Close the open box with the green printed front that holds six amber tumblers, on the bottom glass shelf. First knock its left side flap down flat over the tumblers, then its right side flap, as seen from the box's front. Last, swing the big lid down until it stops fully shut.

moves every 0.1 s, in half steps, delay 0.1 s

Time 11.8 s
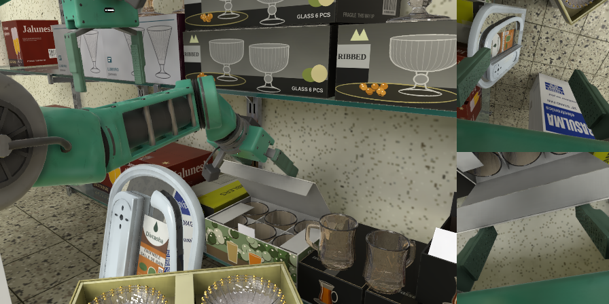C517 R520568438552564556427500568104e448518317 L449522420502600499430501429104e363493393

R465586463480500519500
R473584471488500511500
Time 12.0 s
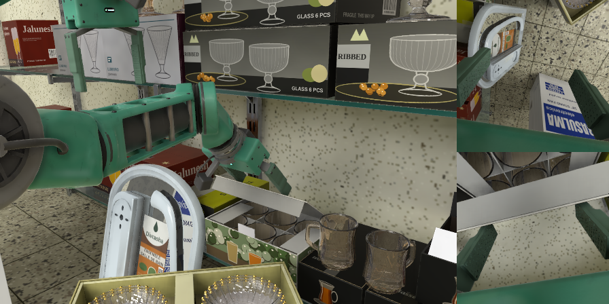C517 R515578433545575549427500568104e448518316 L449522420502600499430501429104e363493393

R479578477
R487564486
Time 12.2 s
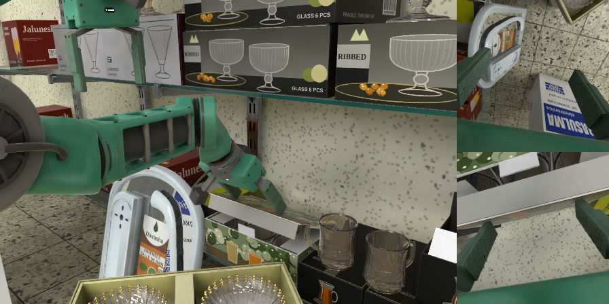C517 R512586430543578546427500568104e448518316 L449522420502600499430501429104e363493393

R494550492
R495548494
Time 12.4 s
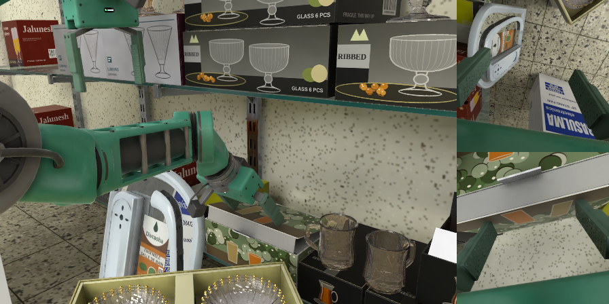C517 R512590429543577547427500568104e448518316 L448522419502600499430501429104e363493393

R495556494
R495558494
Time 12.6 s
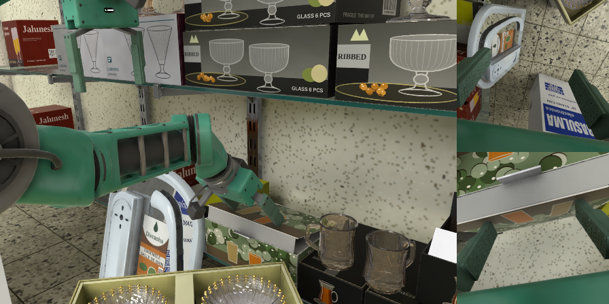C517 R512590429544576548427500568104e448518315 L449522419502600499430501429104e363493393

hold
hold
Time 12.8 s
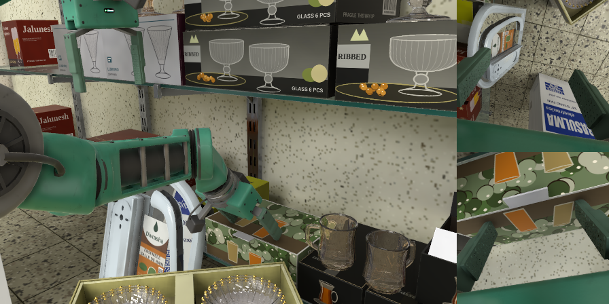C517 R511597428543578546427500568103e448519316 L448522419502600499430501429104e363493393

hold
hold
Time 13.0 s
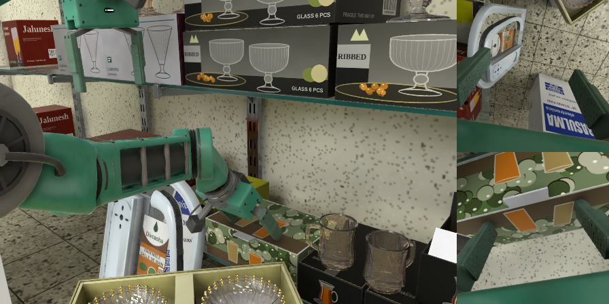C517 R511597428543578546427500568103e448519316 L449522419502600499430501429104e363493393

R495478496500500500500
R485454487
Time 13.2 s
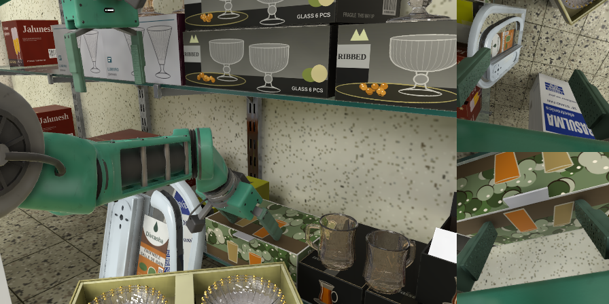C517 R511597428543578546427500568103e448519316 L449522419502600499430501429104e363493393

R472428473498500501500e480498455
R462424458495500503500e478496446
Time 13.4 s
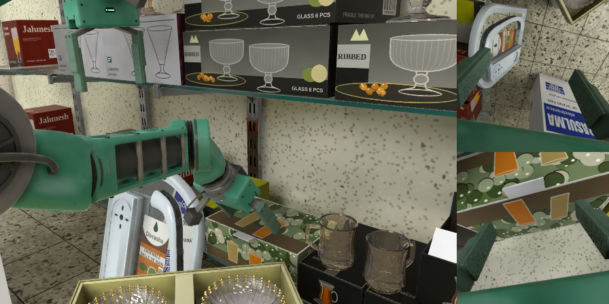C517 R510593427543578546427500568104e447519314 L449522420502600499430501429104e363493393

R456424450494500505500e477492441
R452426449494500505500
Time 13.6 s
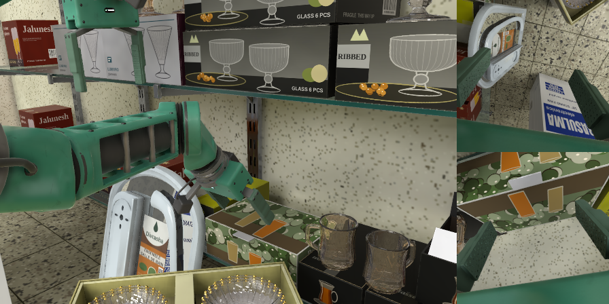C517 R505584422542579544427501568104e445519309 L449522420502600499430501429104e363493393

R457440454496500505500
R465454463496500505500
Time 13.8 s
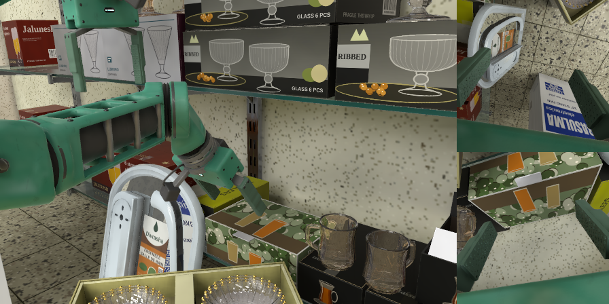C517 R501577417540581543426500568104e443517303 L449522420502600499430501429104e363493393

R481474478
R492488491
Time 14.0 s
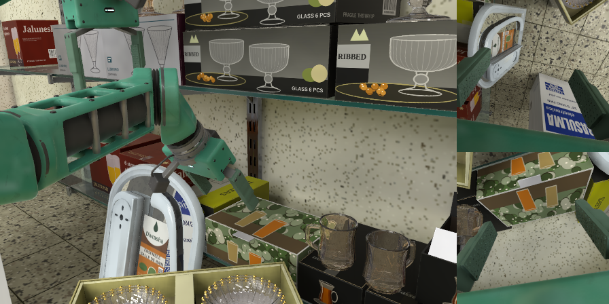C517 R498573414539582542426500568104e441516299 L448522420502600499430501429104e363493393

hold
hold
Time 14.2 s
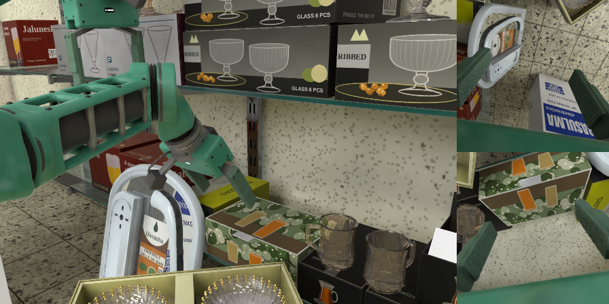C517 R497572413539582542426500568104e441516298 L449522420502600499430501429104e363493393

hold
hold
